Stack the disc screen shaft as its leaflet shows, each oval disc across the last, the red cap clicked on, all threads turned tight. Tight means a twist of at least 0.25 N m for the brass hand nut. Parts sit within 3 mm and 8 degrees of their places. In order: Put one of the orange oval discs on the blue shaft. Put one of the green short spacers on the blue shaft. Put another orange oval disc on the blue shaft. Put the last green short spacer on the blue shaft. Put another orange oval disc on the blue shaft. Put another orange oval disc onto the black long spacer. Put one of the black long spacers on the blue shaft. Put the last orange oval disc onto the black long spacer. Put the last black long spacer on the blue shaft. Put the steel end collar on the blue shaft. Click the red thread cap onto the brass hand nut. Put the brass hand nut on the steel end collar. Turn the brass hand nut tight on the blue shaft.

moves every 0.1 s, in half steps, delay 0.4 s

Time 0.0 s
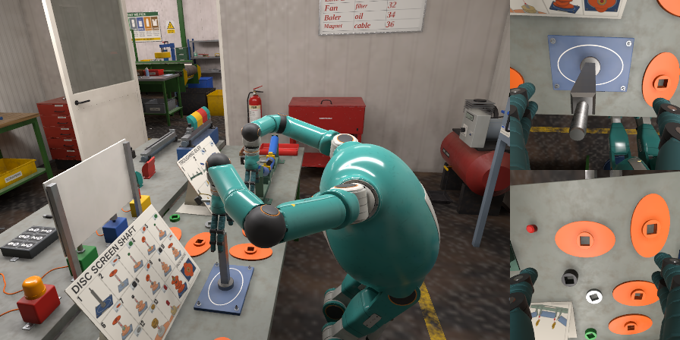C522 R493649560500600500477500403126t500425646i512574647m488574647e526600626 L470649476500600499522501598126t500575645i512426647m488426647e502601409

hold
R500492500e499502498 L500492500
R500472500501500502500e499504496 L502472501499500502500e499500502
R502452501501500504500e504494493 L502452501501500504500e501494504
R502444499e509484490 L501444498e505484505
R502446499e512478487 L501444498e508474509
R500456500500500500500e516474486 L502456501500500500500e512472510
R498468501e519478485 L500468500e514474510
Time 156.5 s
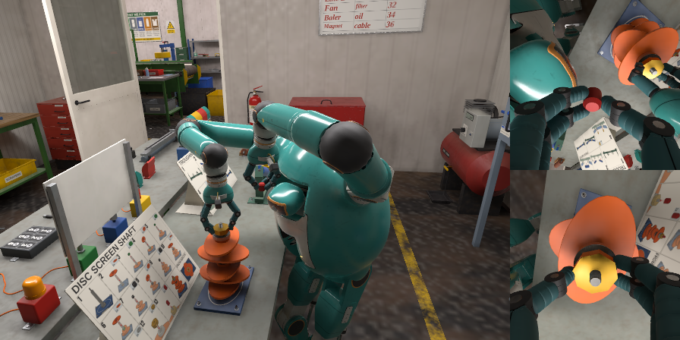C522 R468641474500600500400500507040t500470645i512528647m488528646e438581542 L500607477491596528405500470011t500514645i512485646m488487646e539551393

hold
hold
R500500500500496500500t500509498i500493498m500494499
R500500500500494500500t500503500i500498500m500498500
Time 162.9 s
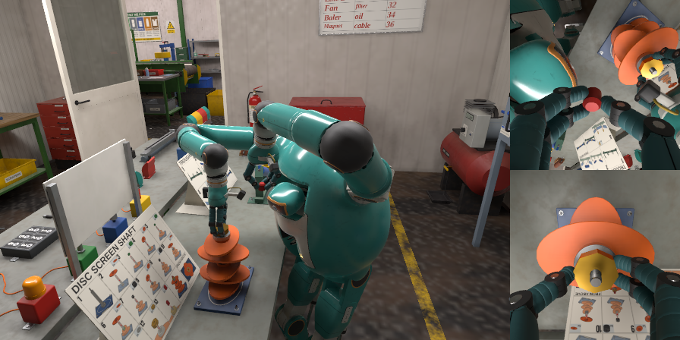C522 R468642474500600500464500407040t500470645i512528647m488528647e437586541 L500607477491596528405500469010t500514645i512485646m488487646e539551394

R499500498498614499500
R499500498500612500500
R499500498500612500500
R498500499500606500500
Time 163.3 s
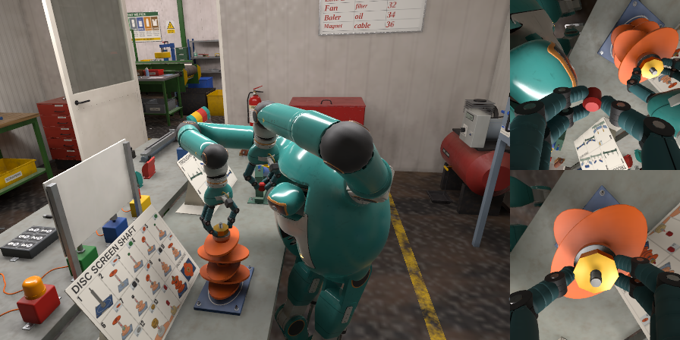C522 R468642474500600500406500465040t500470645i512528647m488528647e438583542 L501607477491596528405500470010t500514645i512485646m488487646e539551393

R498500499500564500500
R498500499500522500500 Li500512495
hold
hold
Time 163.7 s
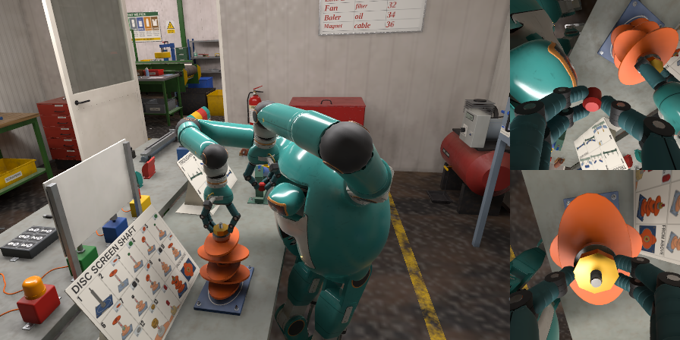C522 R468642474501600500412500547040t500471645i512528647m488528647e438580542 L501607477491596528405500470010t500514645i512485646m488487646e539551393

R498500499499498502500t500506499i500496499m500497499
R498500499499494502500t500501500i500500501m500500501
R498500499500490500500t500498500i500502500m500502500
R498500499500480500500t500497500i500503500m500503500e502496501
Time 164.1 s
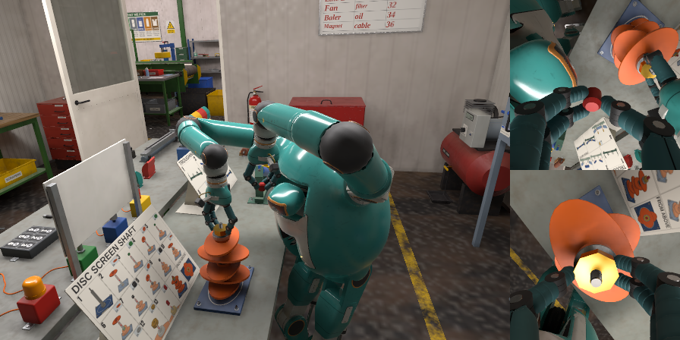C522 R468642474501600500422500563040t500471645i512528647m488528647e438580542 L501607477491596528405500469010t500514645i512485646m488487646e539551393

R498500499500444500500t500496500i500504500m500504500
R500500500500406500500t500495500i500506500m500506500
R502502501502390501500
R500500500500388500500
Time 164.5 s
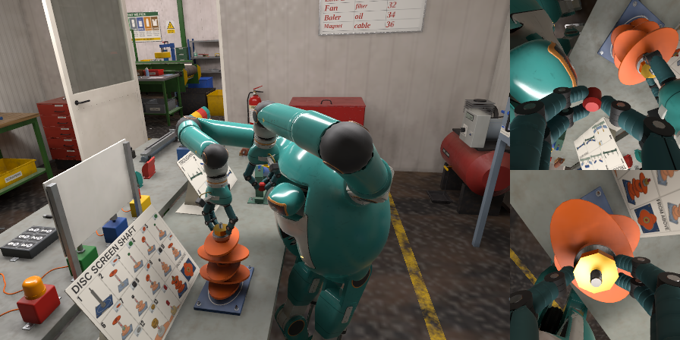C522 R468642474500600500419500559044t500469646i512530647m488530647e438580542 L501607477491596528405500469010t500514645i512485646m488487646e539551393

R500498500500388500500m500501500
R499500502500386500500e498508499
R500500500500388500500
R500500500499388502500
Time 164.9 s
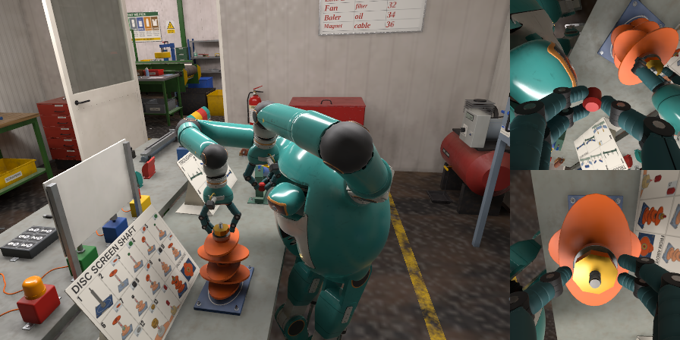C522 R468642473500600500400500493054t500464646i512535647m488535647e438583542 L500607477491596528405500469010t500514645i512485646m488487646e539551394

R500500500499388502500
R500500500502388501500
R500500500502388501500e501508498
R500500500500386500500
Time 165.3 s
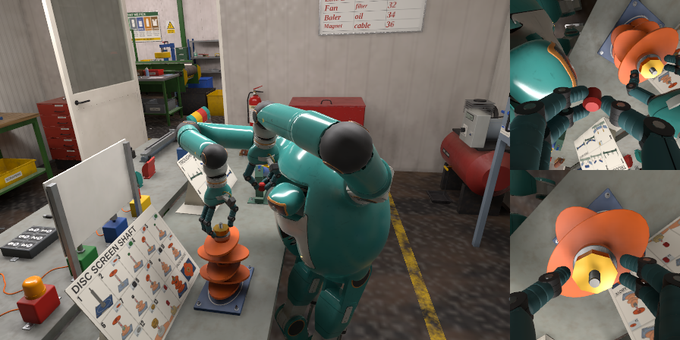C522 R468642474500600500439500420055t500463646i512536647m488535647e437586541 L500607477491596528405500470010t500514645i512485646m488487646e539551393

R500500500500386500500
R500502500500386500500
R500500500499388502500
R500500500499388502500e499504498
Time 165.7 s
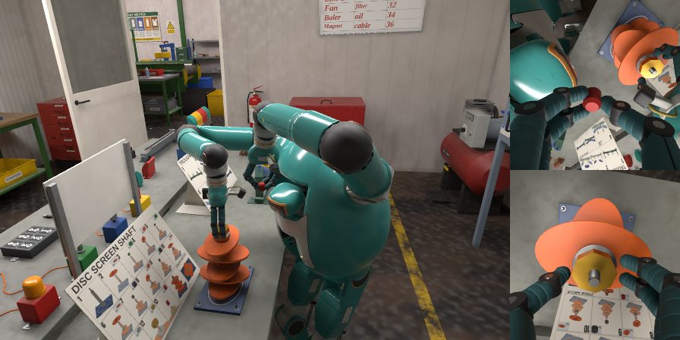C522 R468641474500600500520500402055t500463646i512536647m488535647e437588541 L500607477491596528405500469010t500514645i512485646m488487646e539551394

R500500500502388501500
R500500500502388501500
R500498500500386500500
R500500500500386500500
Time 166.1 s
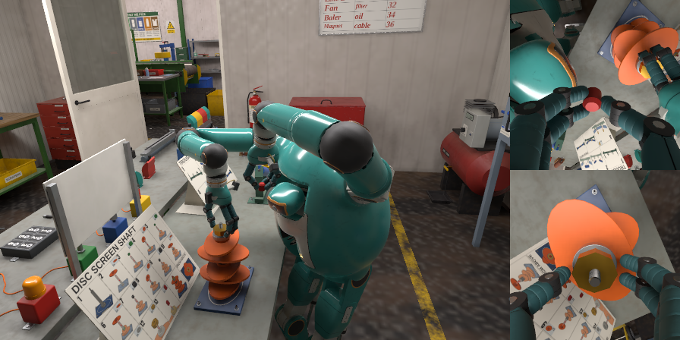C522 R468642474500600500587500452055t500463646i512536647m488535647e437591541 L500607477491596528405500469010t500514645i512485646m488487646e539551393

R500500500500388500500e500504500
R500500500499388502500
R500500500499388502500
R500500500500386500500
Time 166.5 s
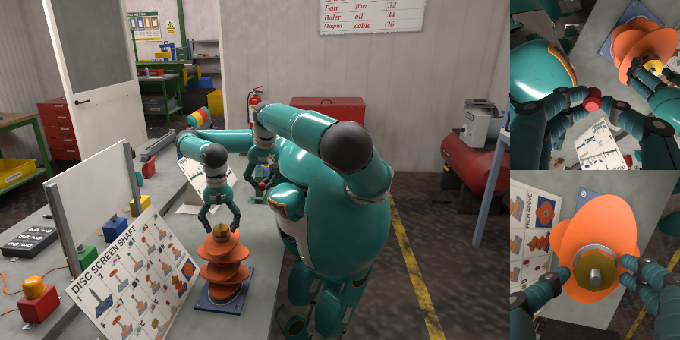C522 R468641474500600500594500534055t500463646i512536647m488535647e437593540 L500607477491596528405500470010t500514645i512485646m488487646e539551393

R500500500500388500500
R500500500500396500500
R500500500499434502500
hold
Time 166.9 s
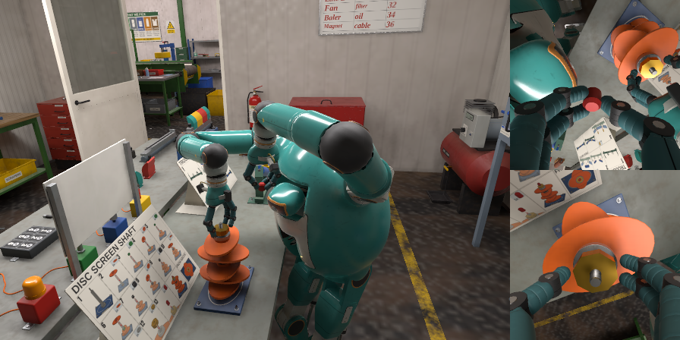C522 R468641474500600500536500593055t500463646i512536647m488535647e437595540 L500607477491596528405500469010t500514645i512485646m488487646e539551393

hold
hold
R500500500500504500500t500505500i500495500m500495500
R500500500500506500500
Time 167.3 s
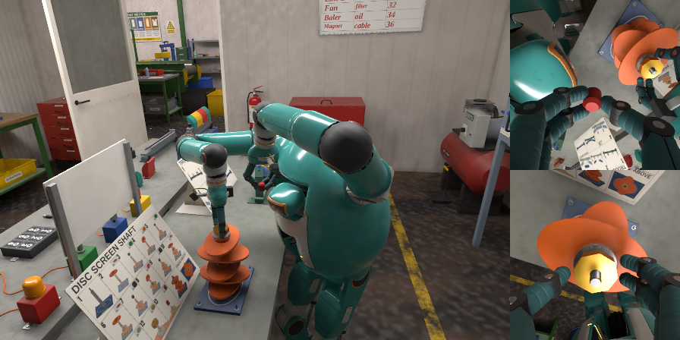C522 R468641474500600499476501597055t500463646i512536647m488535647e437596540 L500607477491596528405500469010t500514645i512485646m488487646e539551393

R500500500500506500500t500505500i500495500m500495500
R500500500500506500500t500505500i500494500m500494500
R500500500500510500500t500501500i500499500m500499500
R500500500500520500500t500507499i500495499m500495499e499492502
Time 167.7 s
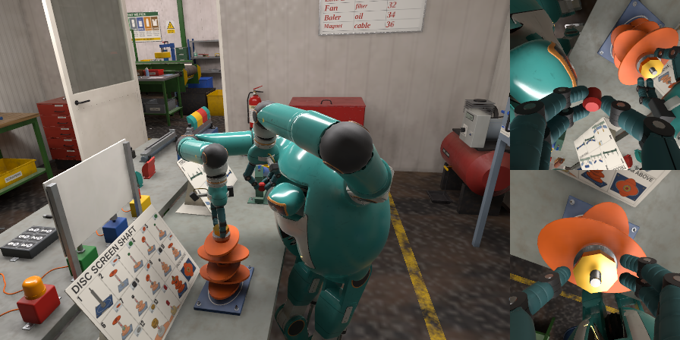C522 R468641474500600499478501597051t500465646i512534647m488534647e437596540 L500607477491596528405500469010t500514645i512485646m488487646e539551393

R500500500501556498500t500513496i500491497m500490497
R498500499501592498500t500518495i500487497m500487497
R498500501500608500500t500515495i500489497m500489497
R499500502500612500500t500515496
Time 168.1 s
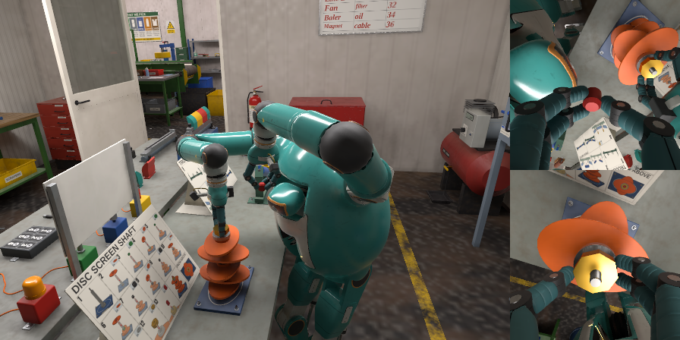C522 R468641474500600499485501599043t500469646i512530647m488530647e437596540 L500607477491596528405500470010t500514645i512485646m488487646e539551393

R499500502500612500500t500514496m500490498
R500500500500612500500t500513497i500490498m500491498e501486502
R500500500500612500500
R500500500500612500500t500512497i500491498
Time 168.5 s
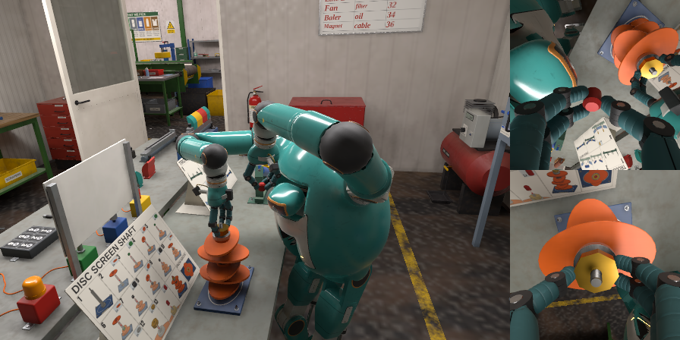C522 R468642473500600500550500586040t500471645i512528646m488528646e437594540 L501607477491596528405500470010t500514645i512485646m488487646e539551393

R500500500499612498500
R502500501498612499500m500492498
R502500501500612500500e500484500
R502500499501614498500
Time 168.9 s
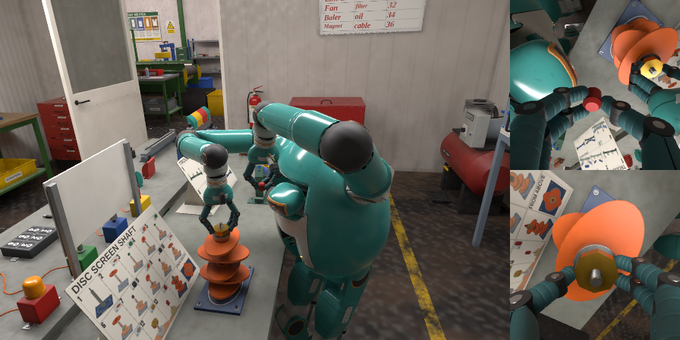C522 R468642474499600500598500519040t500471645i512528646m488528646e437592540 L500607477491596528405500469010t500514645i512485646m488487646e539551394

R501500498499612498500
R501498498498612499500
R501500498500612500500
R501500498500612500500
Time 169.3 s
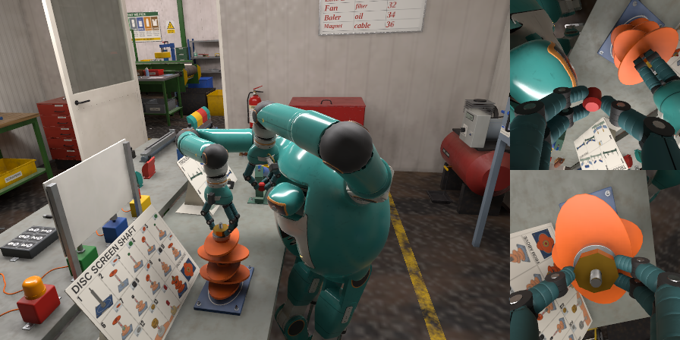C522 R468642474500600500579501439040t500471645i512528646m488528646e437590541 L500607477491596528405500470010t500514645i512485646m488487646e539551393

R501500498498612499500e503484503
R501500498498614499500
R501500498498612499500
R499500498500612500500
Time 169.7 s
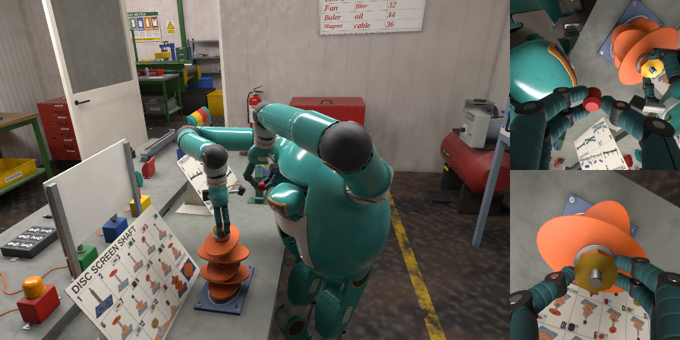C522 R468642474500600501507501400040t500471645i512528646m488527646e437588541 L501607477491596528405500470010t500514645i512485646m488487646e539551393

R499498498500612500500
R499500498498612499500
R499500498498612499500e503482503
R499500498500614500500
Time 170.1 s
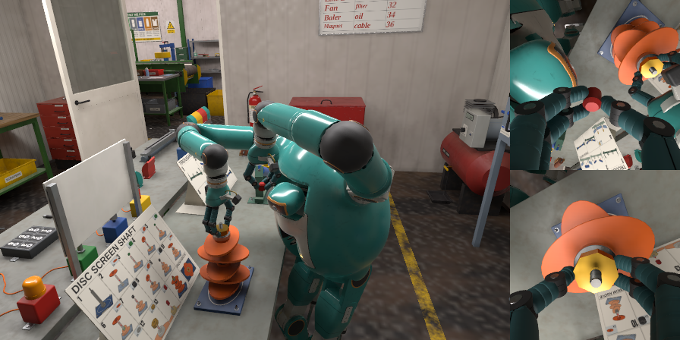C522 R468642474500600500429500430040t500471645i512528646m488528646e437585541 L500607477491596528405500469010t500514645i512485646m488487646e539551394

R499500498500612500500 Lt500486494i500513495
R499500498500604500500
R498498499499564502500
R498498499499524502500
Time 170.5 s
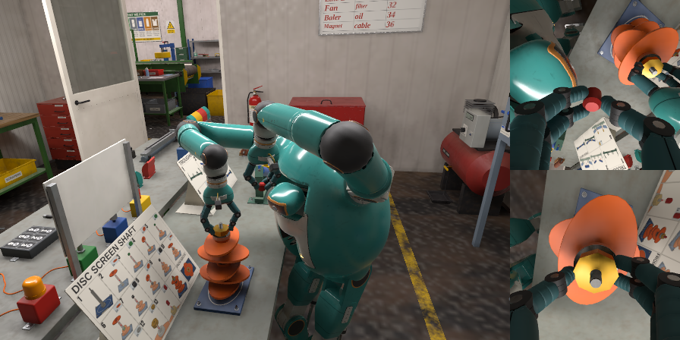C522 R468642474501600500400501507040t500471645i512528646m488528646e438582542 L501607477491596528405500469010t500514645i512485646m488487646e539551394

hold
hold
R498500499500496500500t500509498i500494499m500494499
R498500499500494500500t500503500i500498500m500498500
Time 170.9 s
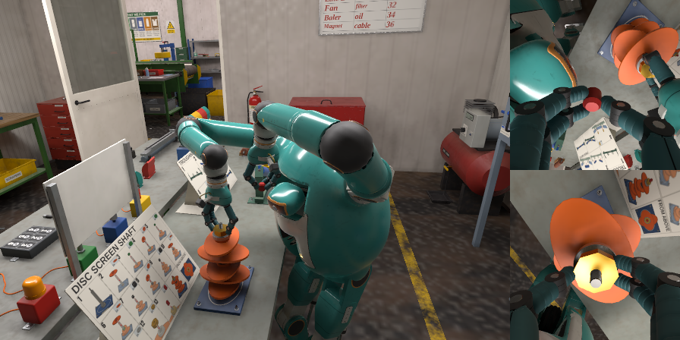C522 R468642474500600500422500562040t500471645i512528646m488528646e438580542 L500607477491596528405500469010t500514645i512485646m488487646e539551394

R498500499500490500500t500499500i500501500m500501500
R498500499500480500500t500498500i500502500m500502500
R498500499500446500500t500497500i500503500m500504500
R500500500502410501500t500496500i500504500m500504500
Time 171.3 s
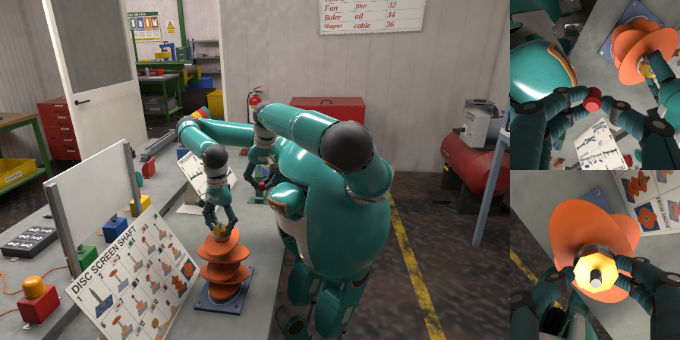C522 R468642474500600500421500562040t500471645i512528646m488528646e438580542 L501607477491596528405500470010t500514645i512485646m488487646e539551394

R500500500502396501500t500495500i500505500m500506500e499508498
R500500500500392500500m500504500
R500500500500392500500t500498500i500503500
R502500501500390500500
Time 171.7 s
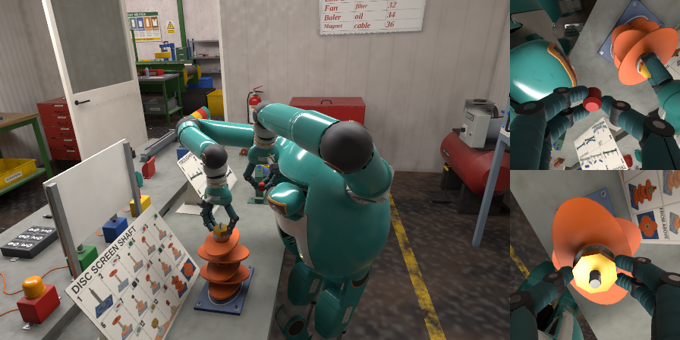C522 R468642474500600500407500536046t500467646i512531647m488531646e438582542 L500607477491596528405500469010t500514645i512485646m488487646e539551394

R500500500500390500500
R500502500500390500500e498508499
R500500500499392502500
R500498500499392502500
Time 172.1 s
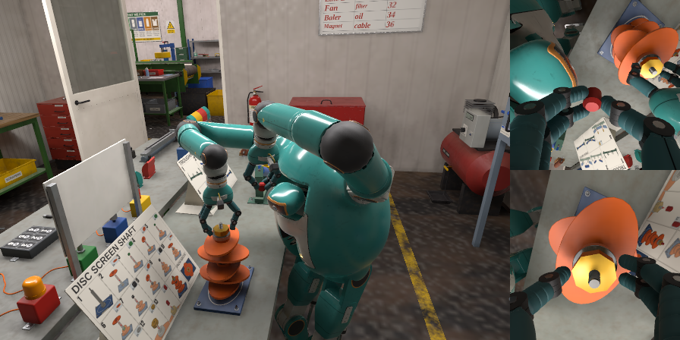C522 R468642474500600500410500457054t500463646i512535647m488535646e438585541 L500607477491596528405500469010t500514645i512485646m488487646e539551394

R500500500500394500500
R500502500502392501500
R500500500502392501500
R500500500500392500500e500504500
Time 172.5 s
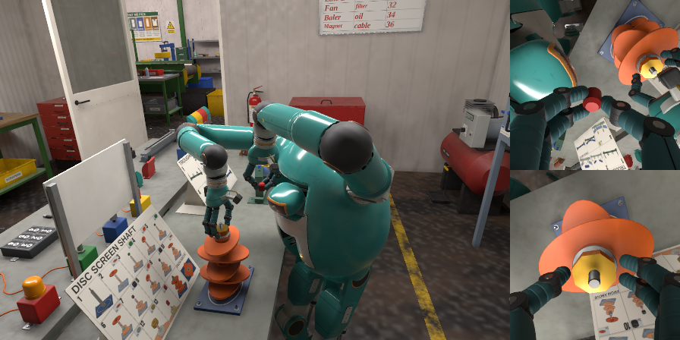C522 R468642474500600500471500404054t500463646i512535647m488535646e437587541 L500607477491596528405500470010t500514645i512485646m488487646e539551394

R500500500500392500500
R500500500499392502500
R500500500500392500500
R500500500502392501500
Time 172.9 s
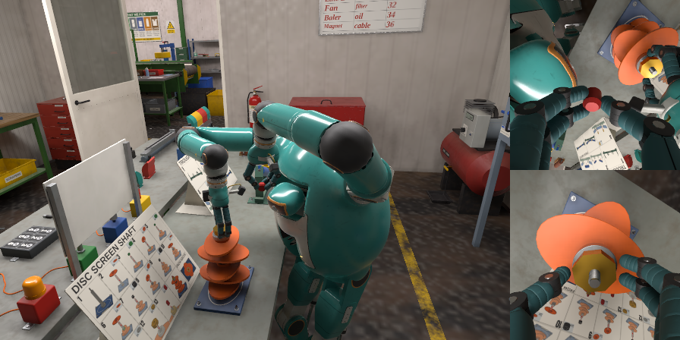C522 R468642474500600500551500414054t500464646i512535647m488535646e437590541 L500607477491596528405500469010t500514645i512485646m488487646e539551394

R500500500500392500500
R500500500500400500500
R500500500499436502500
hold
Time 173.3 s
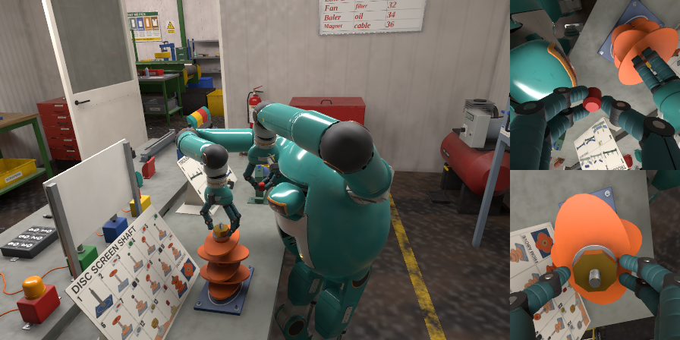C522 R468642474500600500598500478054t500463646i512535647m488535646e437592541 L500607477491596528405500469010t500514645i512485646m488487646e539551394

hold
hold
R500500500500502500500t500509500i500492500m500492500
R500500500500506500500t500512500i500488500m500488500e500492500
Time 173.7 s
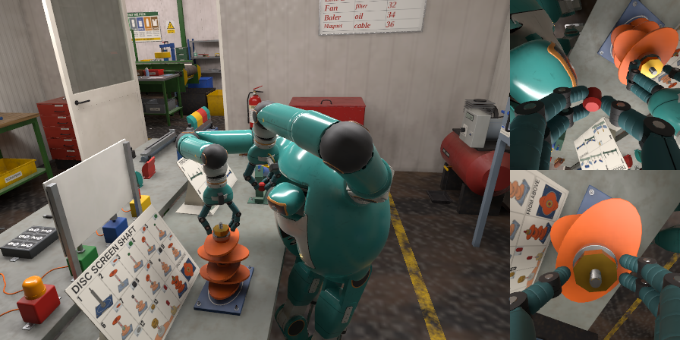C522 R468642474500600500593500536054t500463646i512535647m488535646e437594541 L500607477491596528405500469010t500514645i512485646m488487646e539551394

R500500500500508500500t500512500i500488500m500488500
R500500500500508500500t500502499i500499499m500499499
R500500500500510500500t500510497i500493498m500494498
R498500499500518500500t500519493i500487496m500488496
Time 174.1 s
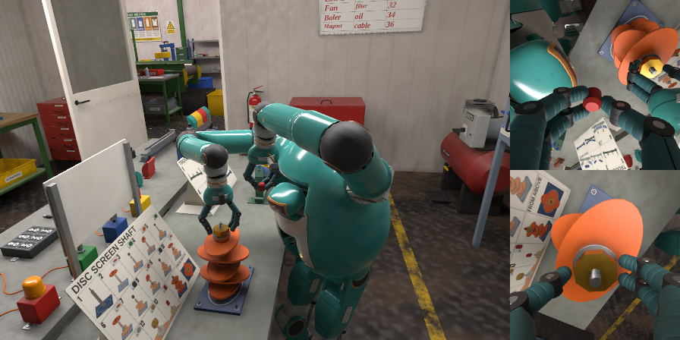C522 R468642474500600500594500534043t500469646i512530647m488530647e437593541 L500607477491596528405500470010t500514645i512485646m488487646e539551393

R499500502500550500500t500523492i500483496m500484496
R499500502501584498500i500483495
R501498502501600498500t500523492i500481495m500483496
R502498501500602500500
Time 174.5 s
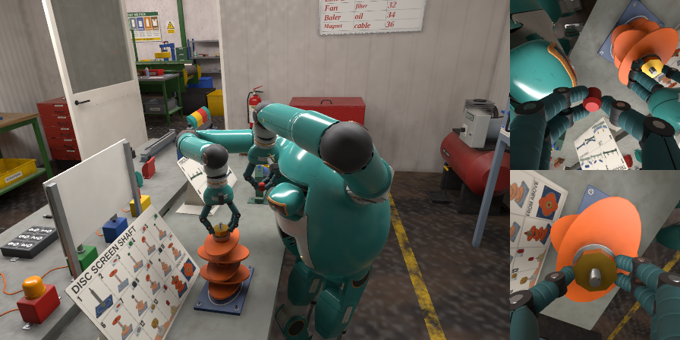C522 R468642473500600500597500525040t500471645i512529646m488528646e437592541 L500607477491596528405500470010t500514645i512485646m488487646e539551393

R502500501500602500500
R502498501500602500500e501484502
R502498501500602500500
R502500501498602499500
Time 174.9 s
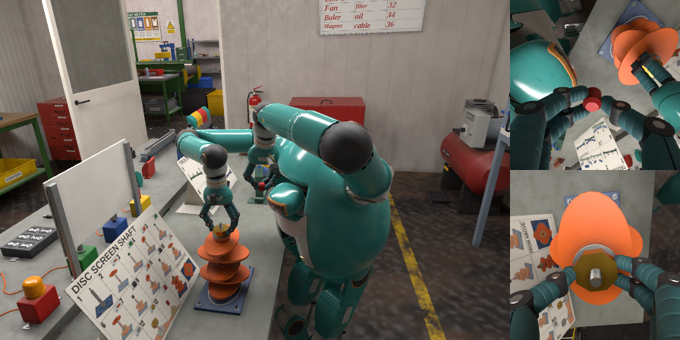C522 R468642474500600500590500457039t500472645i512528646m488527646e437591541 L500607477491596528405500470010t500514645i512485646m488487646e539551393

R502500499498604499500
R502498499500604500500
R502498499501602498500
R503500497498598499500e501484502
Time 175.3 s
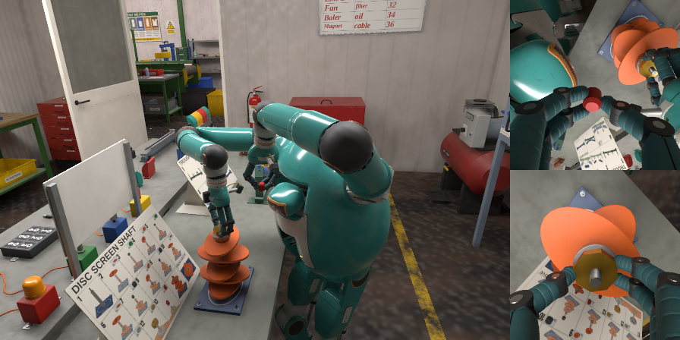C522 R468642474500600500535500406039t500472645i512528646m488527646e437589541 L500607477491596528405500469010t500514645i512485646m488487646e539551394

R501498496498578499500
R501498496498558499500
R501498496500550500500
R501498496500548500500
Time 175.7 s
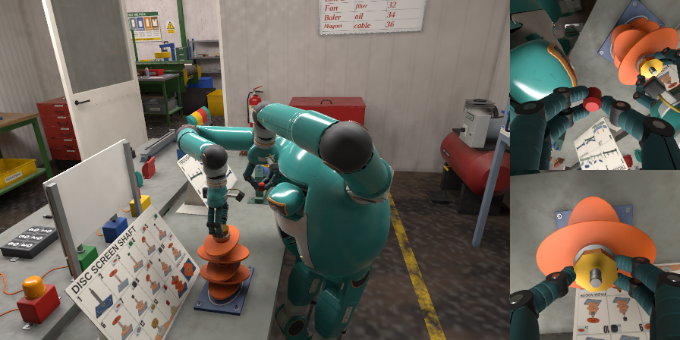C522 R468642474500600500460500409038t500472645i512528646m488527646e437587541 L500607477491596528405500469010t500514645i512485646m488487646e539551394

R501498496498546499500
R501498496498546499500
R499498496500548500500
R500498494500548500500
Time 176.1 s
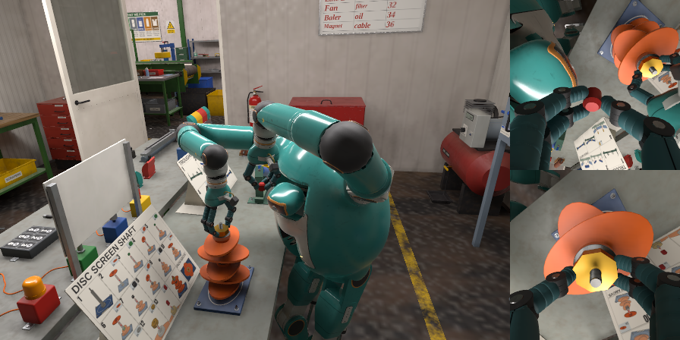C522 R468642474500600501427501432038t500472645i512528646m488527646e437585541 L500607477491596528405500469010t500514645i512485646m488487646e539551394

R500498494498548499500
R500498494498544499500
R500498494498530499500
hold
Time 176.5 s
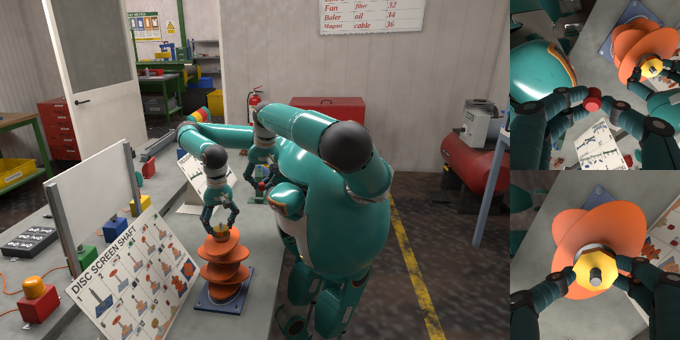C522 R468642474500600501408500460038t500472645i512528646m488526646e437584542 L500607477491596528405500470010t500514645i512485646m488487646e539551394

hold
Rt500517495i500486497m500490497
R500496492t500506499i500495499m500496499
Rt500499500i500501500m500501500
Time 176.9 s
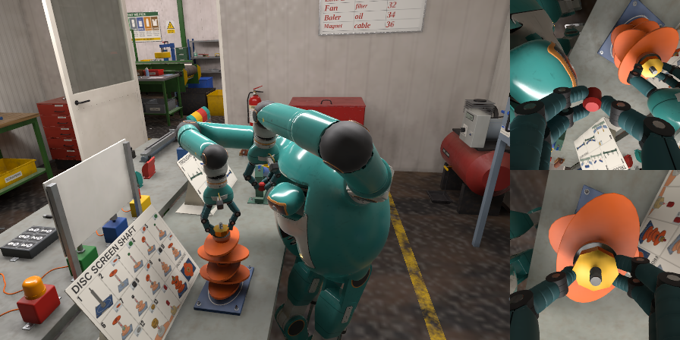C522 R468642475500600501402501479037t500472645i512528646m488525646e437584542 L500607477491596528405500470010t500514645i512485646m488487646e539551394

R500492494t500498500i500502500m500502500
R499478496t500497500i500503500m500503500
R498462499t500497500i500504500m500503500
R493454509500502500500t500492500i500507500m500509500
R488454521500506500500t500493500
R479460538500514500500t500495500i500505500e502472544
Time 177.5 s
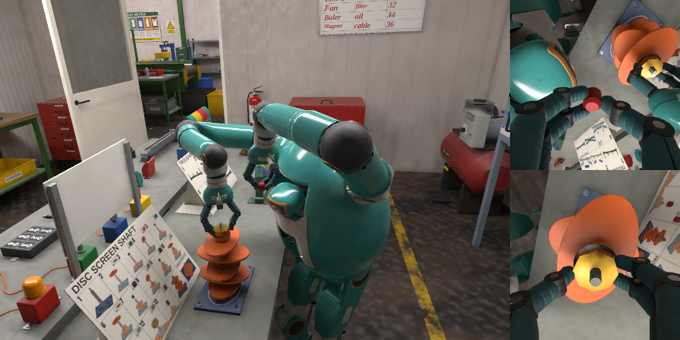C522 R468641474501600500402501481043t500469646i512530647m488528647e438583542 L500607477491596528405500469010t500514645i512485646m488487646e539551393

R470468556502524501500 L498502501
R461480572502534501500 L480510503
R455488579500540500500 L459522505498500499500
R454492582500546500500 L434536506497500497500
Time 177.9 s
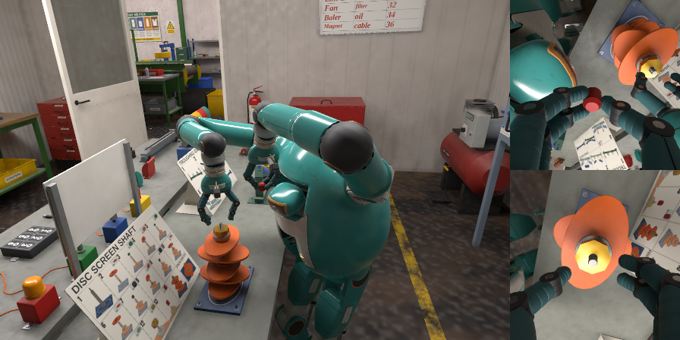C522 R466631477500600500401500484056t500462646i512536647m488536647e438577548 L500607477491596528405500469010t500514645i512485646m488487646e539551393

R454494582500548500500 L417546508497500497500e438524528
R454494581500548500500 L408552509497500497500e434528533
R457492579500548500500 L406552509497500497500t500484493i500515494m500512496e435532538
R457492577502548501500 L415546507497500497500t500482492i500517493m500513495e444530536
